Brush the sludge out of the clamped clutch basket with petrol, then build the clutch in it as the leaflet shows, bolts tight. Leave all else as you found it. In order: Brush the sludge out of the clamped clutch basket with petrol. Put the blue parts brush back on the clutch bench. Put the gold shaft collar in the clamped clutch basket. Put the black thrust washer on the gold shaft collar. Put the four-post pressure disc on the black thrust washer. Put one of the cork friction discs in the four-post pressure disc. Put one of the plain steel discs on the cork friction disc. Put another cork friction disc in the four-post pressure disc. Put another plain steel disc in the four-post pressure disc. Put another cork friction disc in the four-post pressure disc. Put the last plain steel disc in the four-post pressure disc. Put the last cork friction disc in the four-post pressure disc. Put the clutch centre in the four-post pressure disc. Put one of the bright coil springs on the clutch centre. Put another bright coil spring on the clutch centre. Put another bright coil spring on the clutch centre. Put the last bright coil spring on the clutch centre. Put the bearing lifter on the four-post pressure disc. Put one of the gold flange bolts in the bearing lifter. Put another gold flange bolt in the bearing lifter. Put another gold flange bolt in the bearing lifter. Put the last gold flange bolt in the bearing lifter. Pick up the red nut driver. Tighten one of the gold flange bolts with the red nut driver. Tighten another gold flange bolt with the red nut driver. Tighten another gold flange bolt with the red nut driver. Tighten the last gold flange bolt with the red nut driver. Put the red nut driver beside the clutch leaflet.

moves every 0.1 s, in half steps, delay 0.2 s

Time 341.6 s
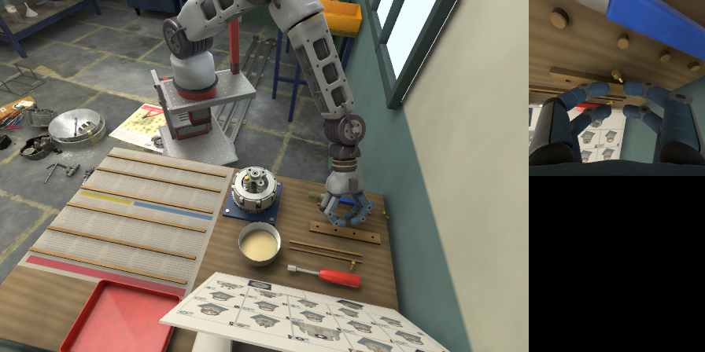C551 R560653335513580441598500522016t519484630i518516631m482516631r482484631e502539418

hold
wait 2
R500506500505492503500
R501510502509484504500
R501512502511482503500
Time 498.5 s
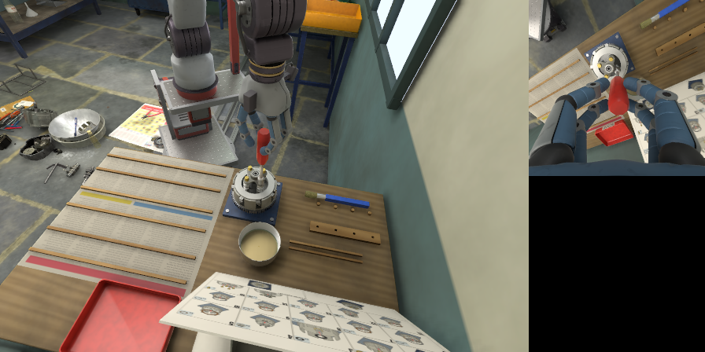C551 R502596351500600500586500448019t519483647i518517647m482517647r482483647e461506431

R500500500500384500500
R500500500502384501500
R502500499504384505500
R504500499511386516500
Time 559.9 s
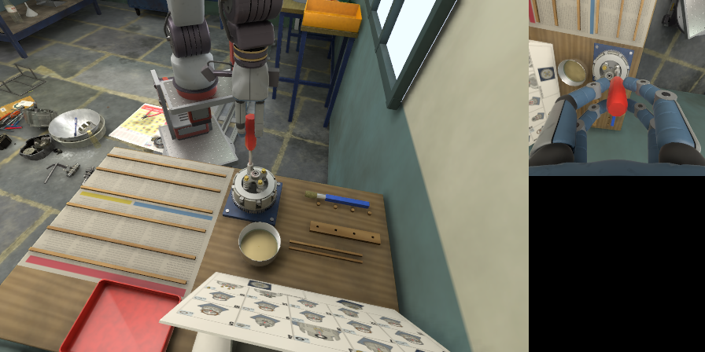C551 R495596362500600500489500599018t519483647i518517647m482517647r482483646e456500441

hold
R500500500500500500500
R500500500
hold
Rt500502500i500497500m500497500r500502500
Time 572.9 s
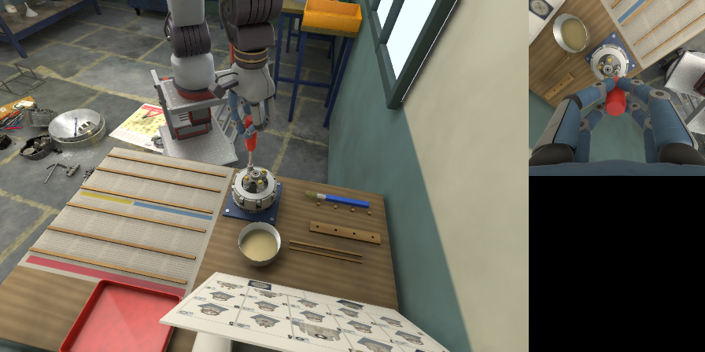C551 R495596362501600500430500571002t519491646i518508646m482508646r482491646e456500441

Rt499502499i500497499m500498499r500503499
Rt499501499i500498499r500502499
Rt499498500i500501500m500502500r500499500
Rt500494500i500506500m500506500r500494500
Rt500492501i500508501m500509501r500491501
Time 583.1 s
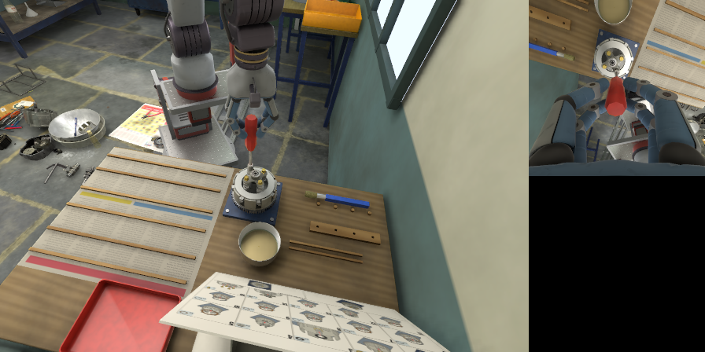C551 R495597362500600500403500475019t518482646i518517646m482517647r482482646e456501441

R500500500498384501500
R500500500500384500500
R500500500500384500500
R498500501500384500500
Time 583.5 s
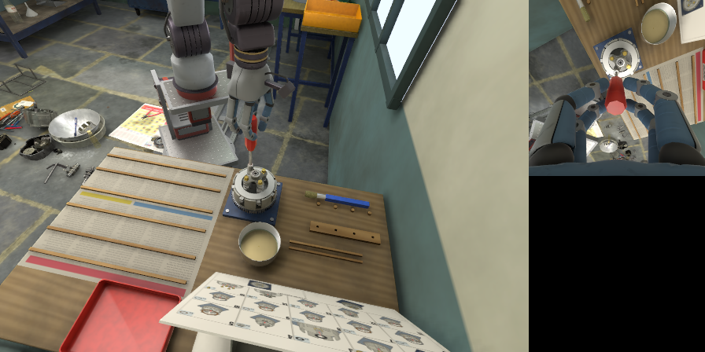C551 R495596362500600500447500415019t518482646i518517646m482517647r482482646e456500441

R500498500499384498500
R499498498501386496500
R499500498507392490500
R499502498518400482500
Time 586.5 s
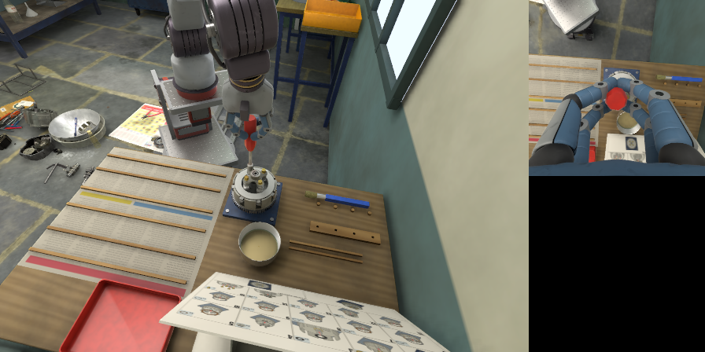C551 R495596361503595531600499492000t520494643i518507645m482510647r482489646e459509425

R499500504504516501500
R499500504506538498500
R497500503506568498500
R495498506506590498500
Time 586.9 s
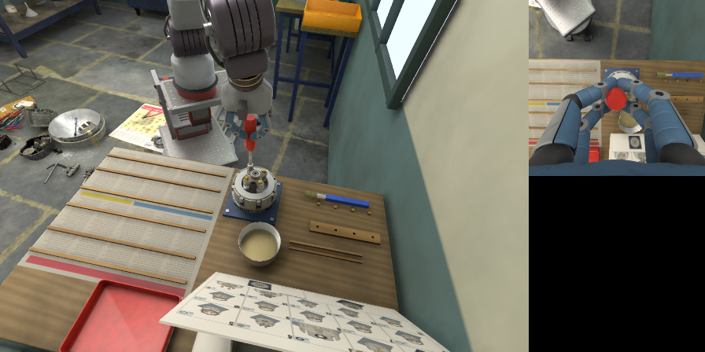C551 R495596361506595530599499483000t520495643i518507645m482510647r482489646e458508426

R497498505508598498500
R497498505507600496500
R500498506507600496500
R502496508507602496500
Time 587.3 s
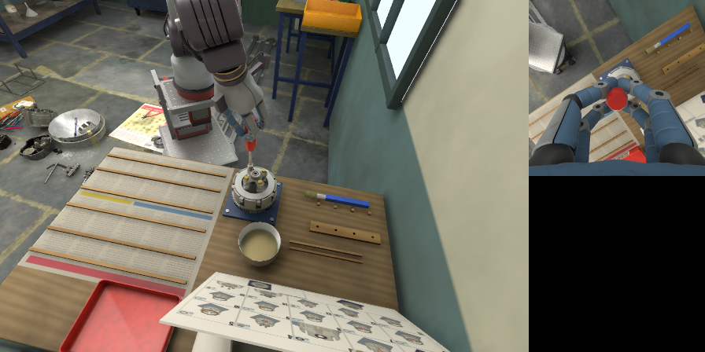C551 R494597361521595522575499434000t520495643i518507645m482509646r482490646e453504431

R502496506507602494500
R503496503504584493500
R503496503504546491500
R504496501
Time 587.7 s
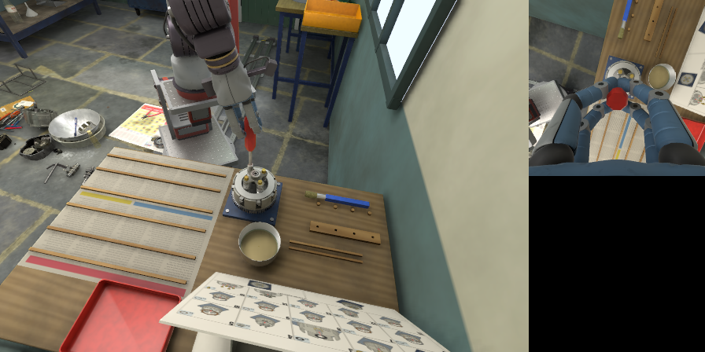C551 R494597362529596500505499400000t521495643i518506645m482509646r482491646e449499442

hold
R504496499502506491500
hold
hold
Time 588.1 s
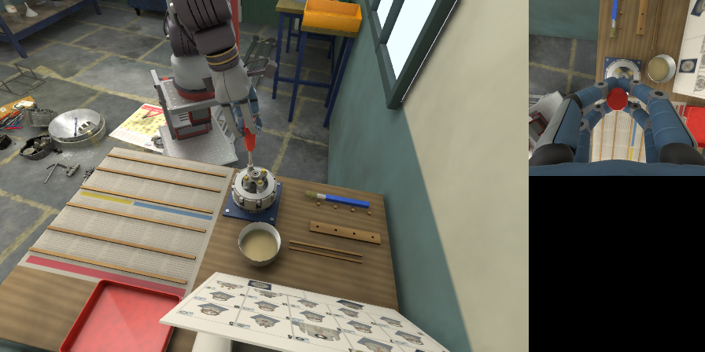C551 R494597362529596498494499400000t521495643i518506644m482509646r482491645e449498445

R504496501501518489500
R504496501501534489500
R504496501501548489500
R506496500499558490500
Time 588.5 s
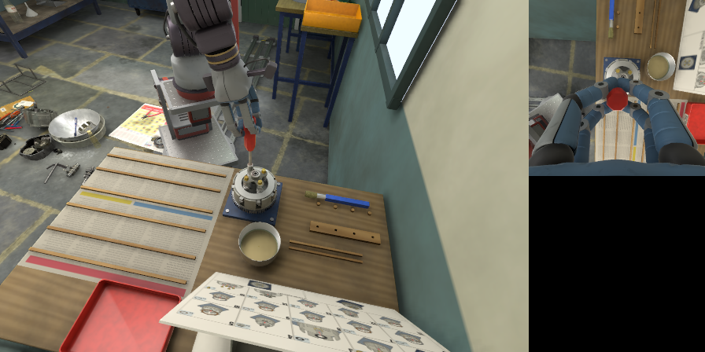C551 R494597362529596496487499401000t521495643i518506644m482509646r482491645e449498445

R506496500499564490500
R506496500499566490500
R506496498497566488500
R508496498495566489500
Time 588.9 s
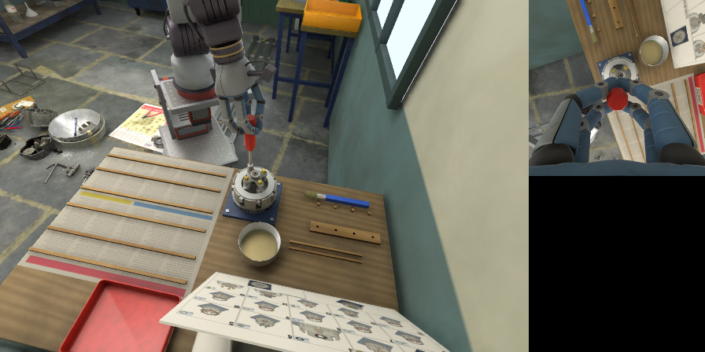C551 R494597362525596486456499410000t521495643i518506645m482509646r482491645e448496450

R508494498495568489500t498524484i500463470m500456466r500541470
R507494496492564488500
R505494494490542488500i500463470r500540470
R505494494490520488500
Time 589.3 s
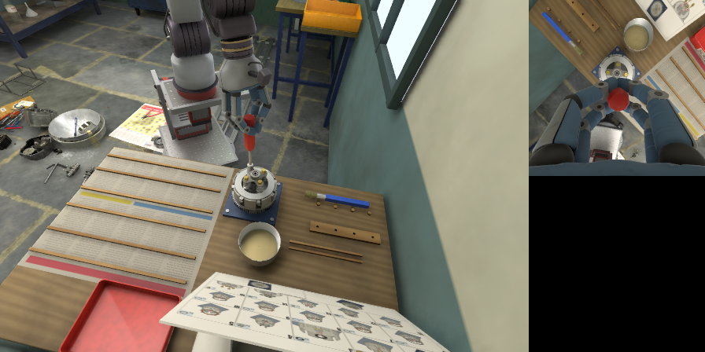C551 R494597363514596477418498442000t520496643i518506645m482509646r482493644e449495453

Ri500462469
R504494491
R504494491488510489500
R504494493489522491500
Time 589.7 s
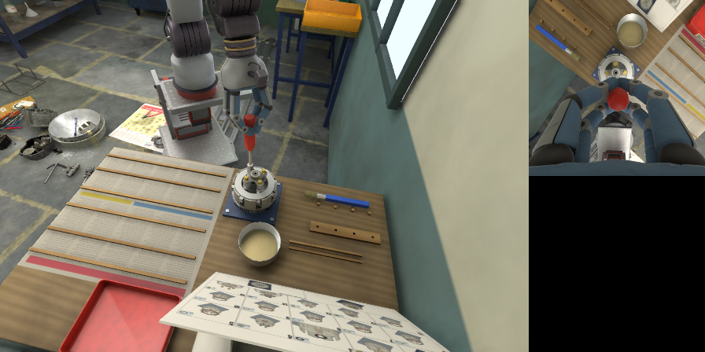C551 R494597363512596477413499451000t520496643i518506645m482509646r482494644e450495454

R504494493487536491500
R506494492487552491500i500462469
R506494492485558492500
R504494491485544492500
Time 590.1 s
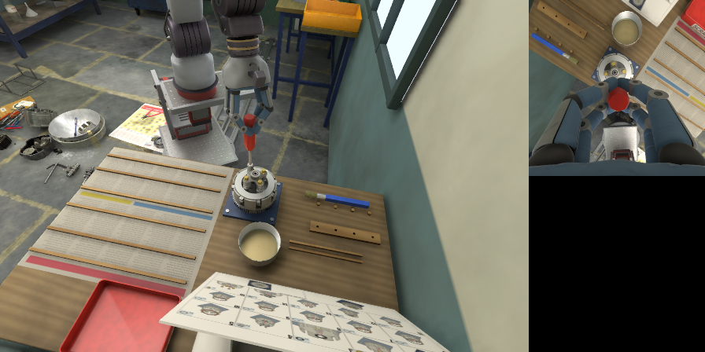C551 R494597363508597475407499464000t520496643i518506645m482508646r482495644e450495454

hold
hold
hold
R501494489484524494500
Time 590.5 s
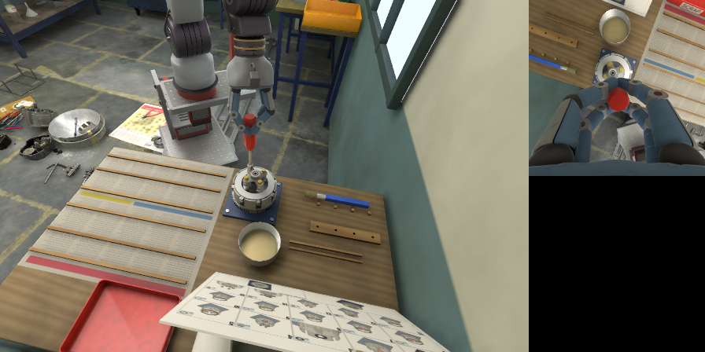C551 R495597364503597475402499483000t520496643i518505645m482508646r482495644e452496453

R502494491484540494500
R502494491482554497500
R501494489482560497500
R501494489482546497500
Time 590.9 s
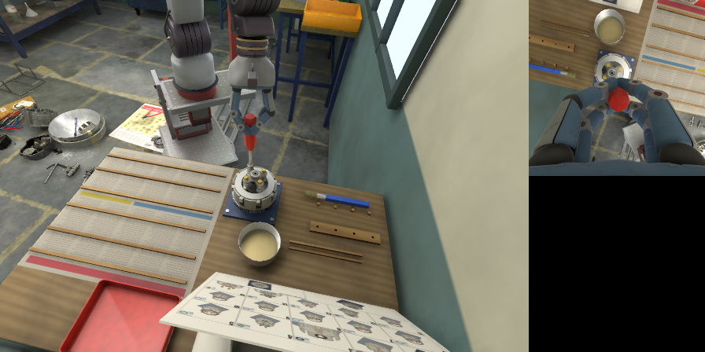C551 R495597364500597475400499493000t520496643i518505645m482508646r482496644e452496453

hold
hold
hold
Rt498522486i500466473m500460471r500533475
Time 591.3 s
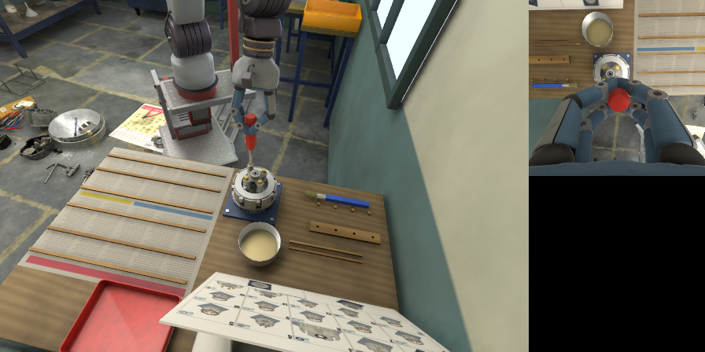C551 R495597364494597476401498517000t520495643i518505645m482508646r482497644e454497451

Rt499509495i500482488m500477486r500517489
Rt499494502i500504499m500499498r500495500
Rt499488504i500512502m500508501r500486503
Ri500515502m500510501r500484503
Rt499493502i500517503m500508502r500481505
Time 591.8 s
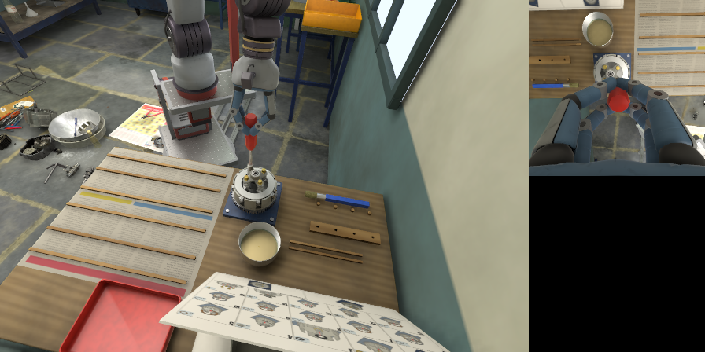C551 R495597364495597476401499517000t520494643i518505645m482509645r482497643e454497451

Ri500516502r500481505
Ri500505501r500494502
Ri500498500m500499500r500502500
Ri500495500
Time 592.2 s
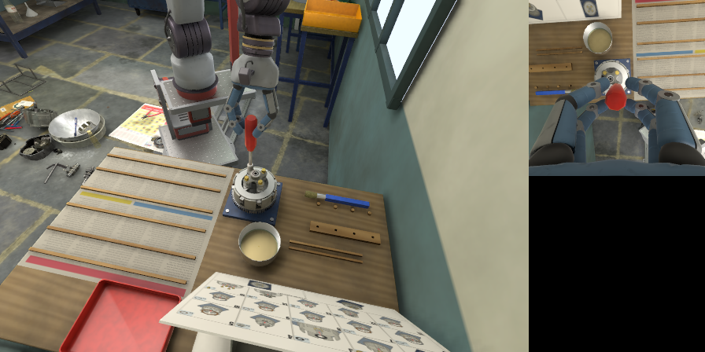C551 R495596362494595470402500521022t519483647i518521647m482518647r482478647e454496452

R500500500502492499500r500504500
R499498498510474499500r500503500
R497498497516452499500
R497500497523436501500
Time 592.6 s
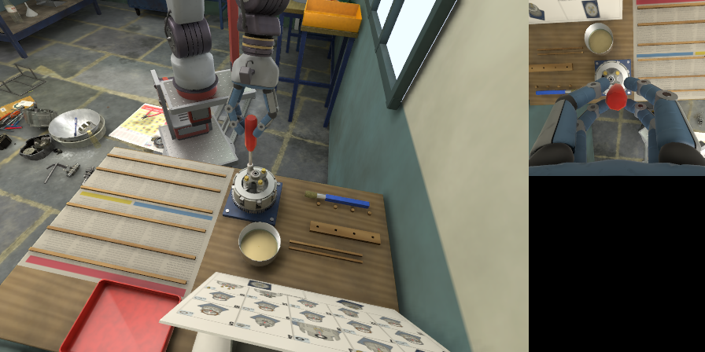C551 R495596362495595470401500516019t519483647i518518647m482517647r482482647e453496453

R499500496528426504500
R501500496529412508500
R501500496527400513500
R499500498516392512500
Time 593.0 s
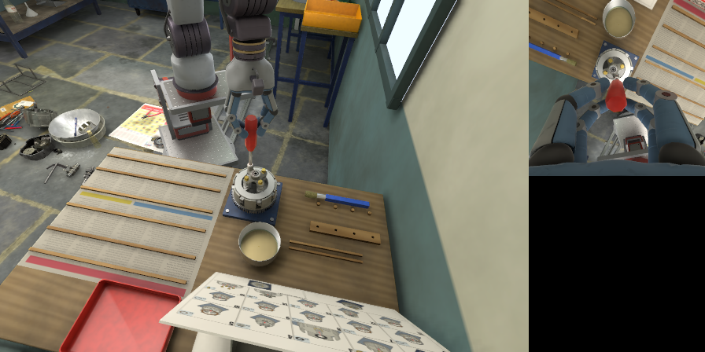C551 R495596362503599485403499475018t519483647i518517647m482517647r482483647e453497448

R500500500506388507500
R500498500501388502500
R502500499500388500500
R500500500500386500500
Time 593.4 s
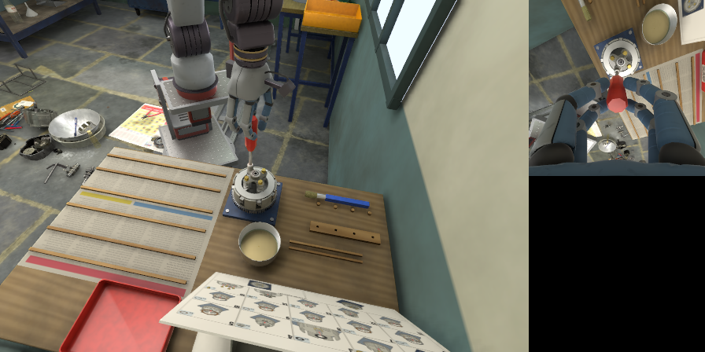C551 R495596362500600500458500409018t519483647i518517647m482517647r482483647e456500441

R500500500498386501500
R500500500498388501500
R500498500500388500500
R499500498500386500500
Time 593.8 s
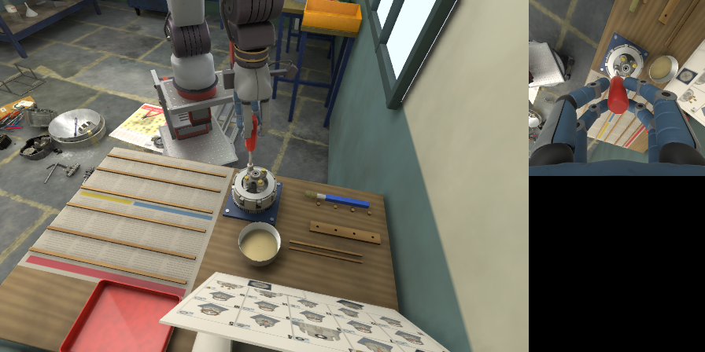C551 R495596362500600500540500408018t519483647i518517647m482517647r482483647e456500441

R500500500500386500500
R500500500498388501500
R500500500498388501500
R500500500500386500500
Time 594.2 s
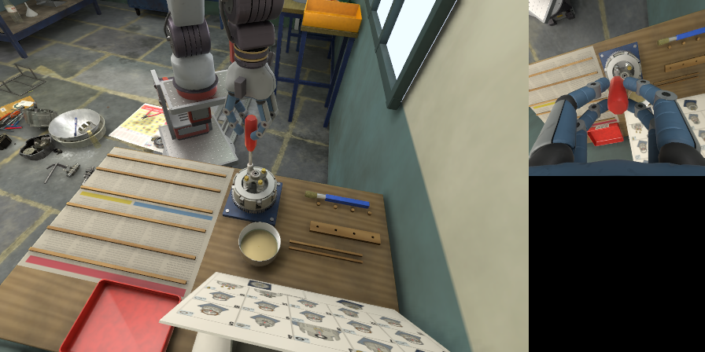C551 R495596362500600500595500469018t519483647i518517647m482517647r482483647e456500441

R500500500500386500500
R500498500500388500500
R500498500498388501500
R500500500498388501500
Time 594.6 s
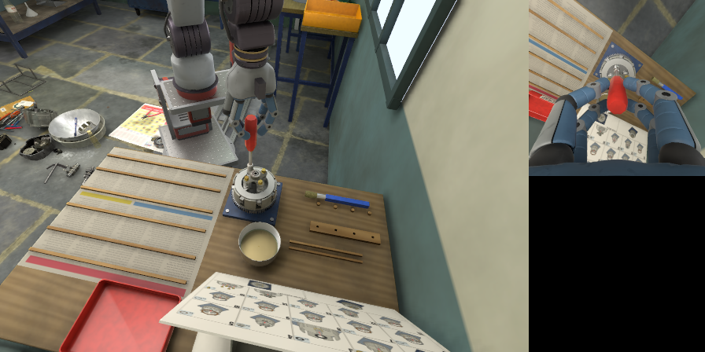C551 R495596362500600500586500551018t519483647i518517647m482517647r482483647e456500441

R500500500500386500500
R500500500500386500500
R500500500498390501500
R500500500498426501500
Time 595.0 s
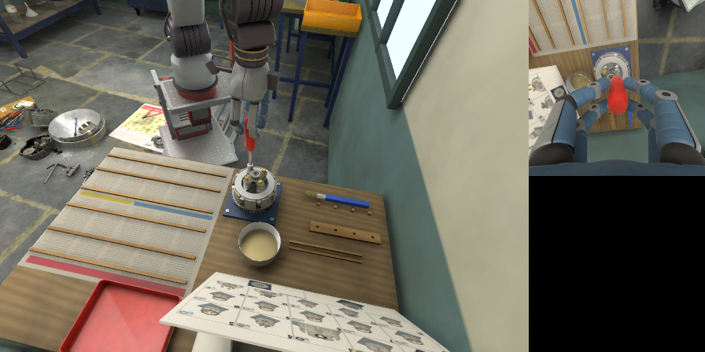C551 R495596362500600500519500598018t519483647i518517647m482517647r482483647e456500441

R500500500500470500500
hold
hold
hold
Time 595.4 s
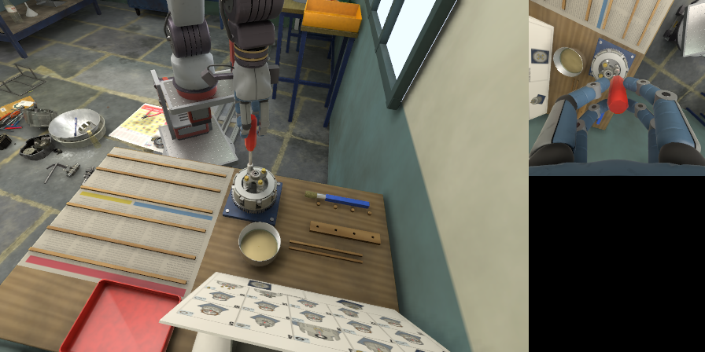C551 R495596362500600500475500597018t519483647i518517647m482517647r482483647e456500441

Rt500502500i500497500m500497500r500503500
Rt500505500i500494500m500495500r500506500
Rm500495500
Rt500505500i500495500m500495500r500505500
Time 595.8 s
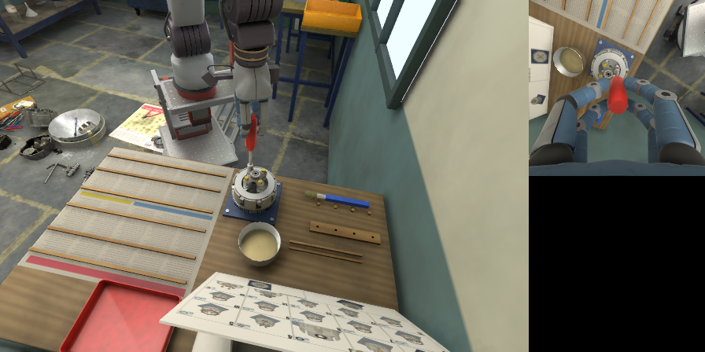C551 R495596362500600500476500597016t519484647i518516647m482516647r482484647e456500441

Rt500505498i500492497m500492497r500508497
Rt500512494i500481491m500482491r500519491
Rt500501500i500499500m500499500r500501500
Ri500500501m500501501r500500501
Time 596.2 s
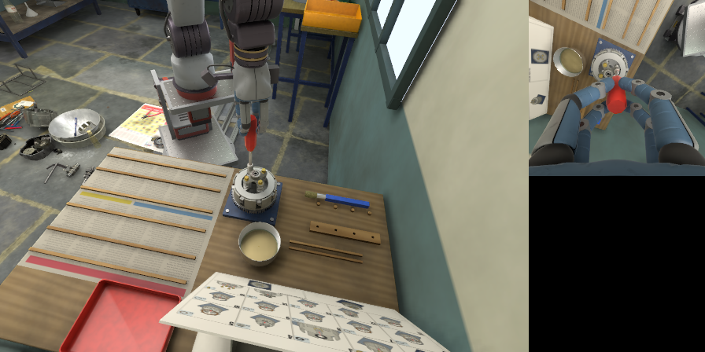C551 R495596362500600500476500597005t519489646i518510647m482510646r482490647e456500441

Rt499502500i500495498m500496499r500506498
Rt499508497i500487494m500487495r500513494
R500498500t499507497i500490495m500490496r500510495
R500486500t500504498i500494497m500494497r500506496
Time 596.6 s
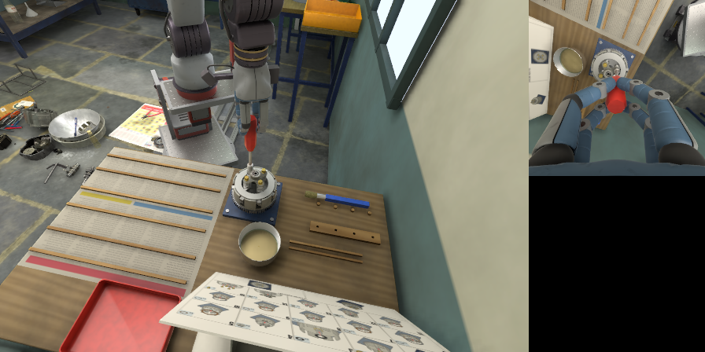C551 R495596362500600500476500597000t519492646i518507646m482507645r482493646e456500441

R500476500t500502499i500496498m500497499r500504498
R504472499t500501500i500498499m500498500r500503499
R510476499500498500500t499501500i500499499m500499500r500502499
R527486494500494500500t499500500i500499500m500501500r500501500
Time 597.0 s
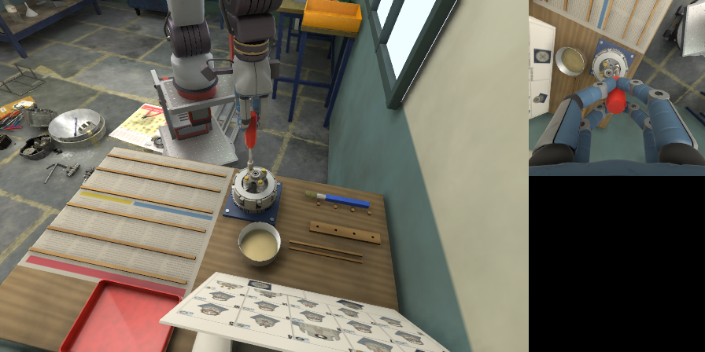C551 R495592362500600500476500597000t519492645i518507646m482506645r482492646e455500442

R540498493500492500500i500499500
R539508491500494500500i500499500r500501500
R529510493500496500500i500500499
R517508495t500499501i500501500r500500499
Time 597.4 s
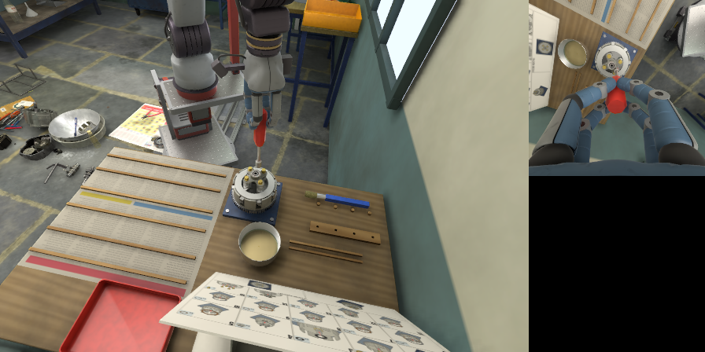C551 R501590361500600500472500596000t519492646i518508646m482507646r482492646e458501440

Rm500501501
Rt500499500r500499500
R500500500
Ri500498500r500502501
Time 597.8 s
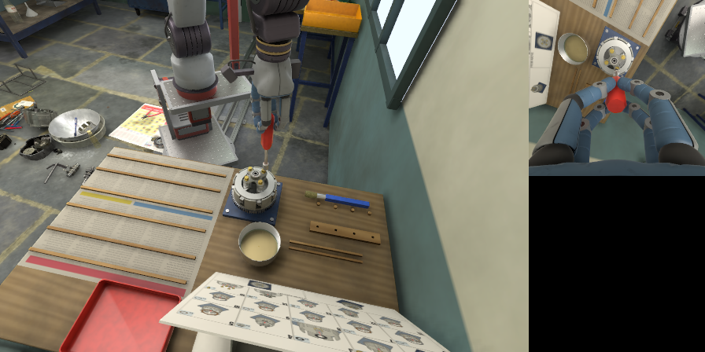C551 R504592360500600500470500596002t519491647i518509646m482508646r482492646e460502438

Rr500502500
hold
hold
R499498502504498501500
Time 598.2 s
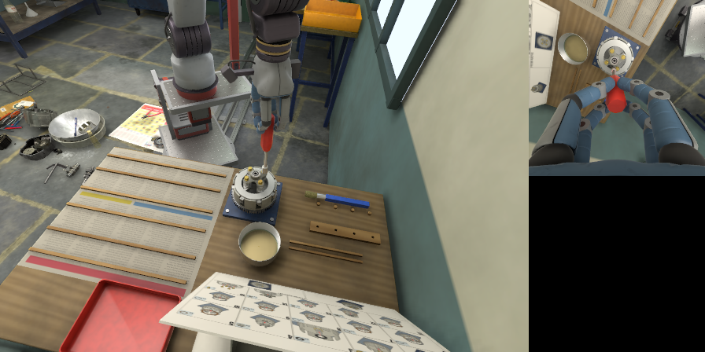C551 R504592360500600500471500596002t519490646i518508647m482509647r482491647e460502438

R497498505509498504500
R497500503507500504500
hold
R498498501502500499500
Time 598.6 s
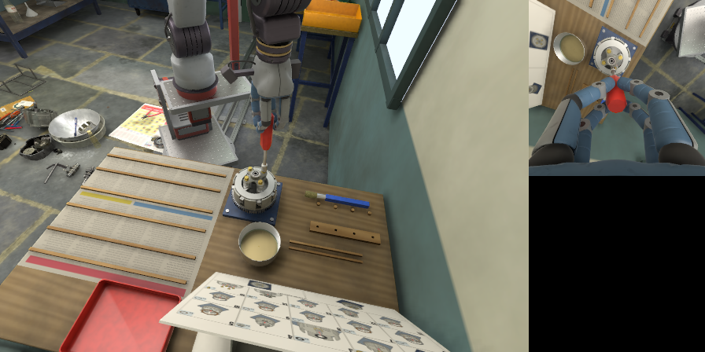C551 R504592360499600504470496595002t519490646i518508647m482509647r482492647e460503437

hold
hold
hold
hold
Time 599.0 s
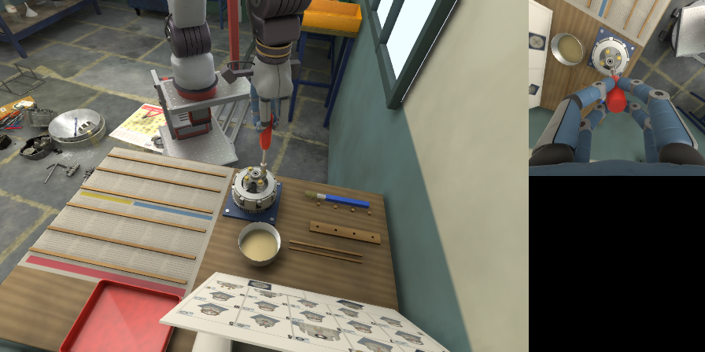C551 R503592361499600505470494595002t519490646i518508647m482509647r482492647e461503436

hold
R499498498502500501500
R499498498504500501500
hold
hold
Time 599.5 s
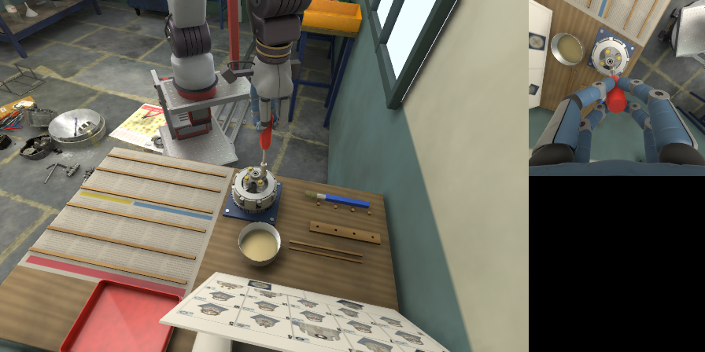C551 R503591361498600506470494595002t519490646i518508647m482509647r482492647e461504436

hold
hold
hold
hold
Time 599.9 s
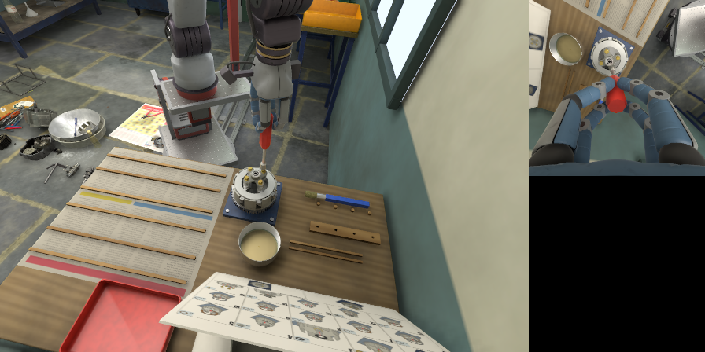C551 R503591360498600507470493595002t519490646i518508647m482509647r482492647e461504435

R500502500499500498500
R500504500499502498500
R500504500499512498500
R500504500500530500500
R500502500500566500500
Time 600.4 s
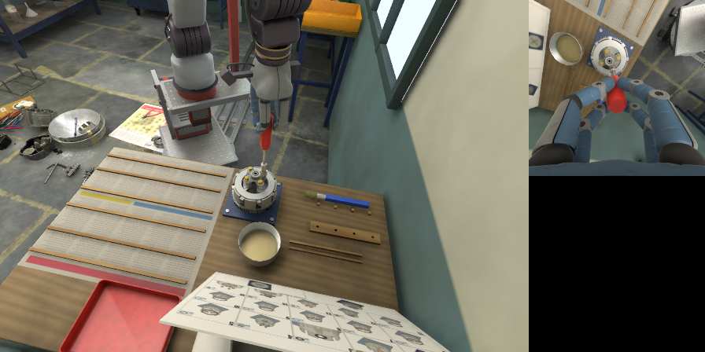C551 R503592360499600507470493595002t519490646i518508647m482509647r482492647e461504435

R502502499500600500500
R500500500502614499500
R500500500501618498500
R499500498499620498500
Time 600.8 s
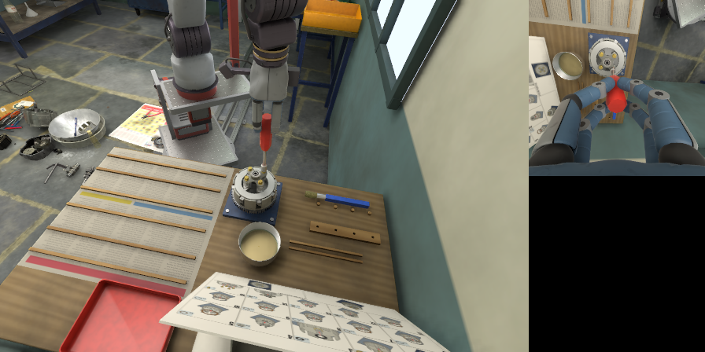C551 R504593360502600506516494598002t519490646i518508647m482509647r482492647e460503436

R500500500500620500500
R500502500502618499500
R500500500502618499500
R499500498502620499500
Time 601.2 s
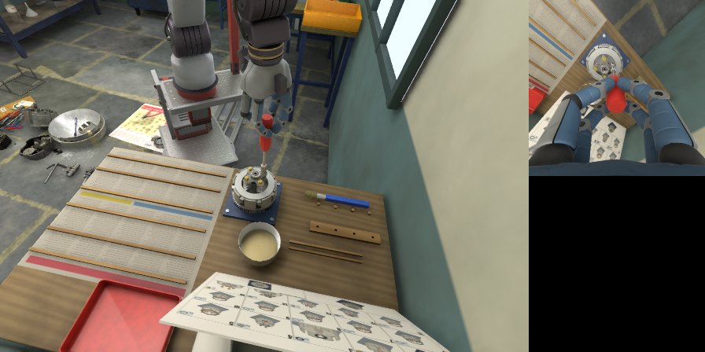C551 R504593360507600502587493549002t519490646i518508647m482509647r482492647e458502438

R499500498502620499500
R500500500502616499500
R500502500500614500500
R500502500500614500500
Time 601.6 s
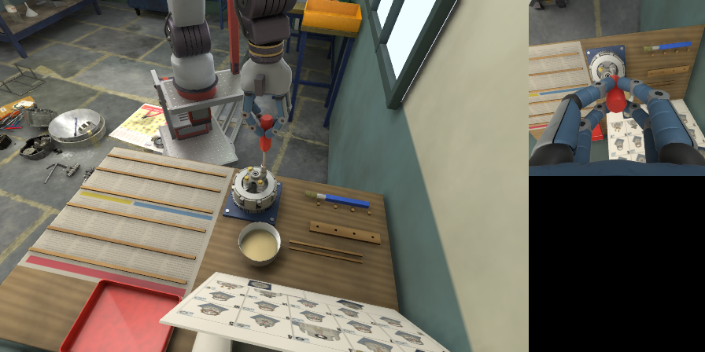C551 R504593360506600496593493464002t519490646i518508647m482509647r482492647e458501440

R498502501500614500500
R498502501502616499500
R500502500502618499500
R500502500502620499500
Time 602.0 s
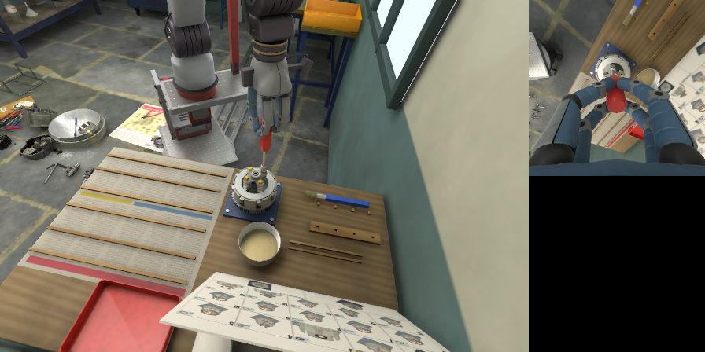C551 R503593360501600493534493406002t519490646i518508647m482509647r482492647e459501441

R498502501502620499500
R498502501501620498500
R501504502503618495500
R501504502503618495500
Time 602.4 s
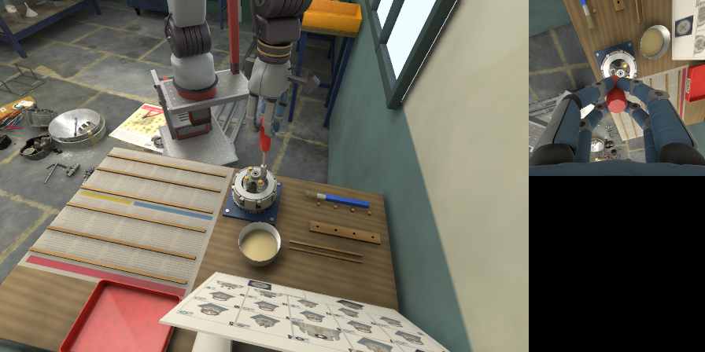C551 R503594360496600495449494414002t519490646i518508647m482509647r482492647e460502440

R498502501503620495500
R498502501501620496500
R501502502499620496500
R502502501499620496500
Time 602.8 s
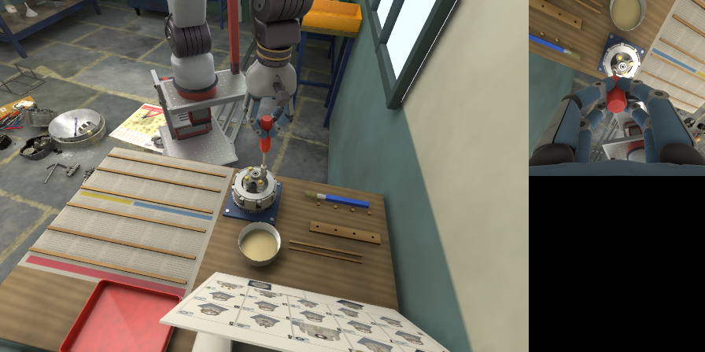C551 R503594360497600500401497486002t519490646i518508647m482509647r482492647e460503438

R501502502499616496500
R501502502499578498500
R502500499500532500500
R502500499
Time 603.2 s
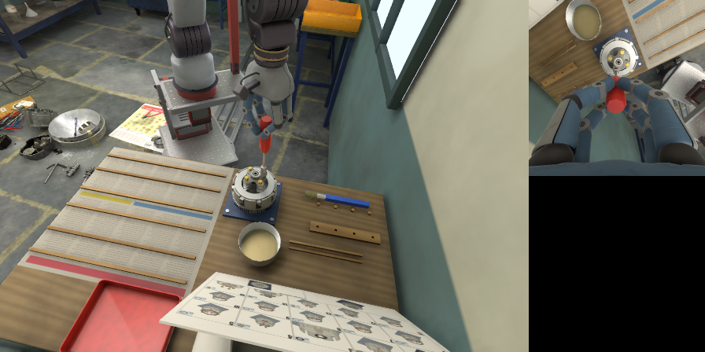C551 R503594360500600500420500560002t519490646i518508647m482509647r482492646e460502438

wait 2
R500502500t499499500i500501500m500501500r500499500
Rt499496500i500505500m500504500r500495500
Rt499494500i500508500m500507500r500492500
Rt500494500m500507500r500492500
